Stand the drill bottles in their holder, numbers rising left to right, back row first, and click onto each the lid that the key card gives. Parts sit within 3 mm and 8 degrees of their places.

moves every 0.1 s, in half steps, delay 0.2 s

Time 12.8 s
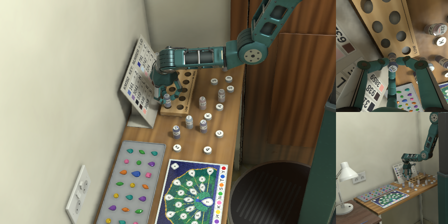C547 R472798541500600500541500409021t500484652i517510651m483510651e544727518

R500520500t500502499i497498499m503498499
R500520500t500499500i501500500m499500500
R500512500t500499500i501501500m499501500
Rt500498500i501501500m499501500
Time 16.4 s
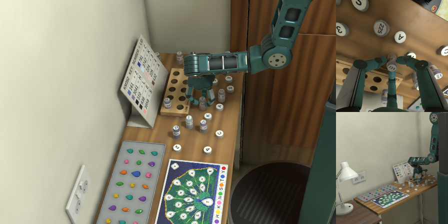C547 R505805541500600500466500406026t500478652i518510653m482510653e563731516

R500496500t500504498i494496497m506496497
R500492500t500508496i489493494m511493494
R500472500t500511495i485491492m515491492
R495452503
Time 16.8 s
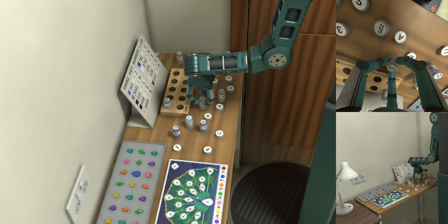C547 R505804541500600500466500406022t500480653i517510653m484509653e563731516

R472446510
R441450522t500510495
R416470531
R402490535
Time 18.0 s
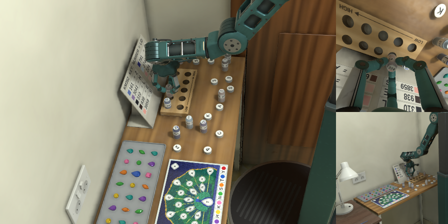C547 R475797551500600500466500406021t500481652i516509652m484509652e531720523

R500506500
R500512500
R500516500
R500518500t500508497i490494495m510494495
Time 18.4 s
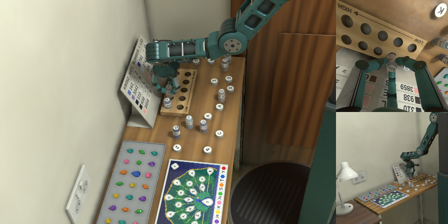C547 R475798551500600500466500406021t500481652i516509652m484509652e530719523

R500520500t500503499i496498498m504498498
R500520500t500499500i501500500m499500500
R500512500t500499500i501501500
R500504500t500498500i501501500m499501500
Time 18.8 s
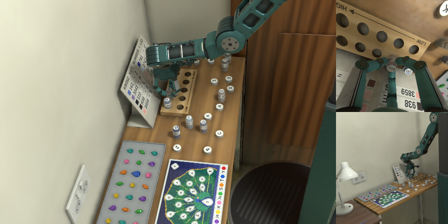C547 R475802551500600500466500406022t500480652i516509652m484509653e528718524

Rt500498500i502501500m498501500
Rt500496500i503502500m496502500
Rt500497500i503502500
Ri503502500m497502500
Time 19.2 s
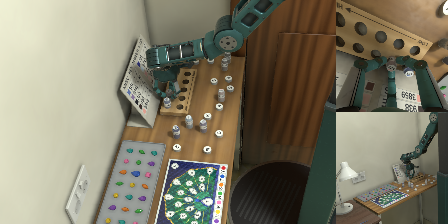C547 R475803551500600500466500406027t500478652i518511653m482511653e528718524

R500496500
R499478502
R502460501t500498500i502501500m498501500
R523452499500498500500t500497500i502501500m498501500
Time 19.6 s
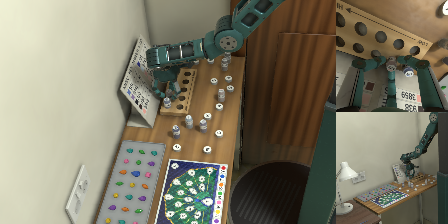C547 R475803551500600500466500406034t500475652i522512653m478512653e529718523

R547454497i502501500
R573470495500496500500
R592490494
R600500494500498500500
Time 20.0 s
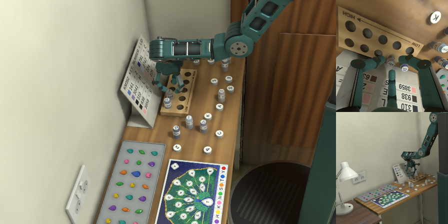C547 R481793551499600500467500405038t500472652i523514653m477514653e542726521

R599502496500498500500
R597502496
R596502493
R590504493501504498500
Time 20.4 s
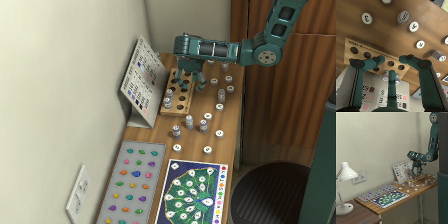C547 R502792550499600500469500405039t500472652i524514653m476514653e564732517

R580508497
R555520498500504500500
R530528498
R513520500
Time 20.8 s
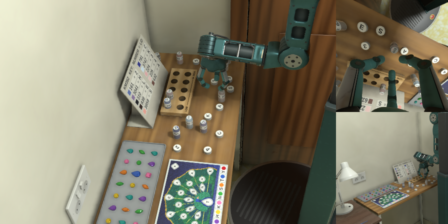C547 R521794549499600500468500405039t500472652i524514653m476514653e579732513

R502508499
R500502500
R500500500
R500502500
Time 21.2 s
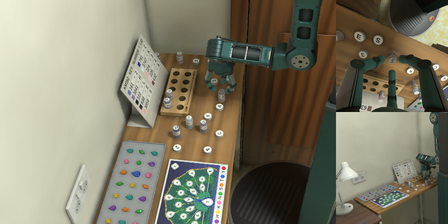C547 R523797549499600500467500406039t500472652i524514653m476514653e581732513

R500518500
R498536499t500503500i497498500m503498500
R500538500499500498500t500505500i495497500m505497500
R500530500m505497500
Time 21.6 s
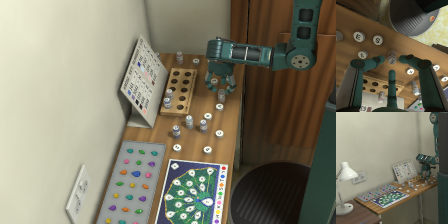C547 R524800549499600500467500406039t500472652i524514653m476514653e580732513

R500516500t500505500i495497500m505497500
Rt500505500i495497500m505497500
Rt500505500i495497500m505497500
R500498500t500505500i499499499m502499499
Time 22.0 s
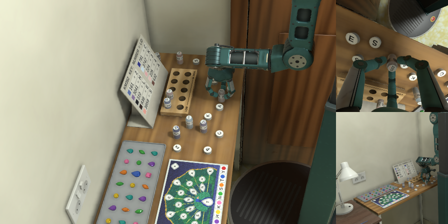C547 R523805549500600500467500406026t500478652i518511653m482510653e579732514

R500498500t500503498i494497497m506496497
R500492500t500507496i489494494m512493493
R500476500t500510494i484491491m516491491
R498458501i485492492
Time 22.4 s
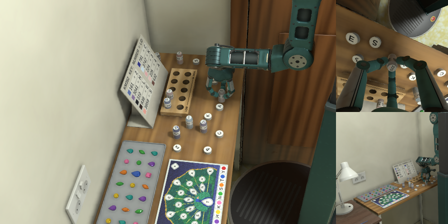C547 R523805549500600500467500406023t500480653i517510653m483510653e579732514

R477448506i486492493
R452448515500498500500
R427466522
R412488528500498500500
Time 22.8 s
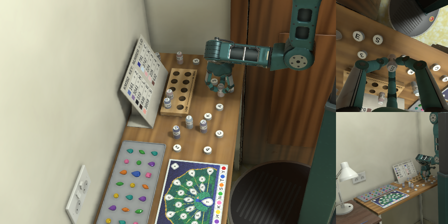C547 R520796550500600500467500406021t500481652i516509652m484509652e575732515

R403498530
R403498530
R406498528
R406498528500502500500
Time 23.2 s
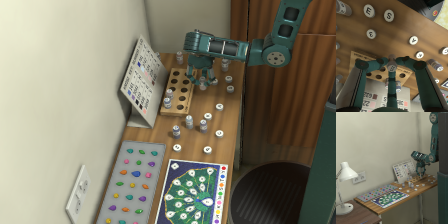C547 R501793555500600500468500405021t500481652i516509652m484509652e556730521

R413500526
R422504523501502502500
R452520513
R482532505
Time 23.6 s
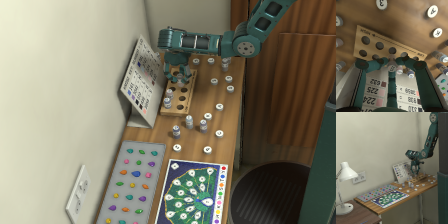C547 R481793561501600500467500406021t500481652i516509652m484509652e535722527

R499524502
R502508501
hold
hold
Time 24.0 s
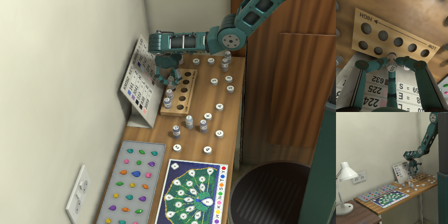C547 R477797563500600500467500406021t500481652i516509652m484509652e531719528

R500504500
R501510498
R501516498
R500518500t500507497i490494495m511494495
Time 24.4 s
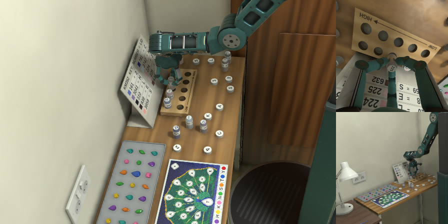C547 R477798563500600500467500406021t500481652i516509652m484509652e531719528

R499520502t500502499i496498498m504498498
R500520500t500499500i501500500m499500500
R500512500t500499500i501501500m499501500
Rt500498500i501501500m499501500
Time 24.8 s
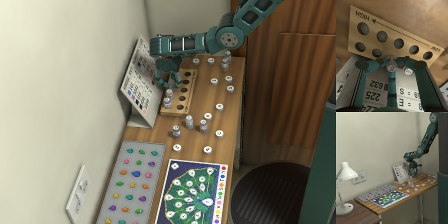C547 R477802562500600500467500406022t500480652i517510652m484509653e529718529

Rt500498500i502501500m498501500
Rt500497500i503502500m497502500
Ri503502500m496502500
hold
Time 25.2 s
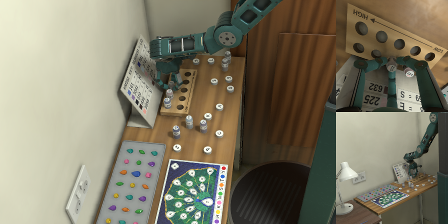C547 R477803562500600500467500406027t500478652i519511652m482511653e528717529

R500496500
R500476500t500499501
R506454502t500497501i503502500m498501500
R526450516503496497500t500497500
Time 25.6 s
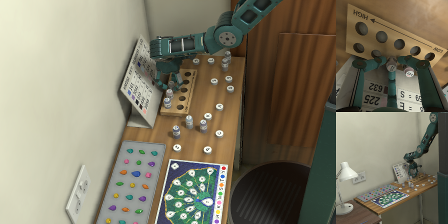C547 R477802562500600500467500406033t500476652i521512652m478512653e530718528

R552458534506490495500t500497500m498501500
R575476550508486494500
R587492557511486493500
R590500560511486493500
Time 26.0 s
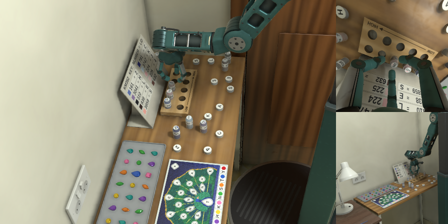C547 R484793568502600503471503404038t500473652i524514652m477514653e542725527

R592502561511486493500
R590500560512488493500
R589500558512488493500
R591500559511490491500
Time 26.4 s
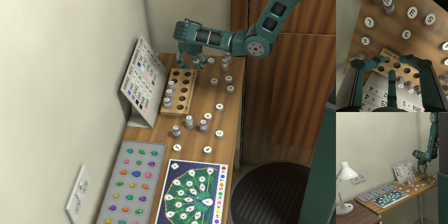C547 R504792581506599511482512402039t500472653i524514653m476514653e557730525

R591502559511490491500
R585504557511490493500
R579510551511492493500
R554522535508494494500
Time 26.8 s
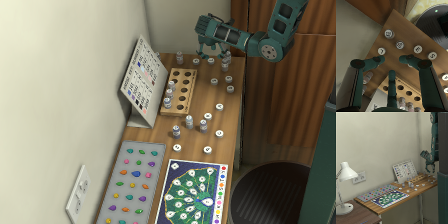C547 R524793594510598519491520402039t500472653i524514653m476514653e567732522

R530532519
R512524508502498499500
hold
R500502500
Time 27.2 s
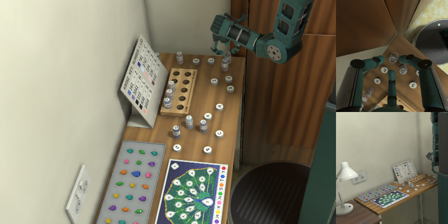C547 R535797601513596524495524403039t500472653i524514653m476514653e569732522

hold
R500502500
R500518500
R500536500t500503500i497499500m503498500
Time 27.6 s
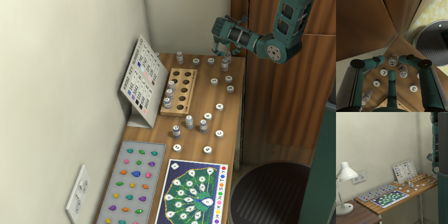C547 R535798601513596524496525403039t500472653i524514653m476514653e569732522

R498540499t500505500i496497500m505497500
R498532501t500505500m505497500
Rt500505500i496497500m505497500
Rt500505500i496497500m505497500
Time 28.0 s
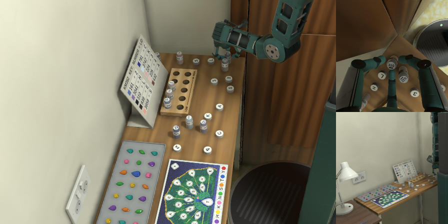C547 R534805601513596524496525403032t500476653i521512653m479512653e567731524

Rt500505500i496497500m505497500
Rt500505500i498499500m503498499
R501498498t500504498i495497497m506497497
R500492500t500508496i489494495m511494494
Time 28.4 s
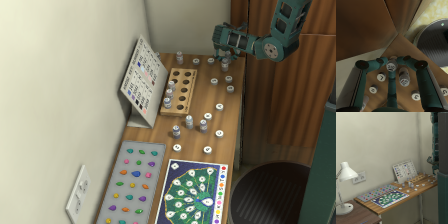C547 R534806601513596524496525403024t500480653i518511653m483510654e567731524

R500472500t500511494i485491492m515491491
R496450499
R487428494t500510495m514492492
R474414488
